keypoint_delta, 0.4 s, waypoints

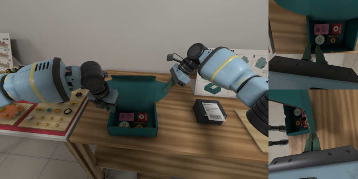R 152 390 466, -53 85 -3, 2 5 100, 2. L -106 422 367, 13 97 18, 95 -8 -29, 16. Base. Head 6 40. Camera 1363, 0 64 77, 100 0 0

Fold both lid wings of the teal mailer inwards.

R500500500499499503499499494 L402462532555482471557490524 B500500500
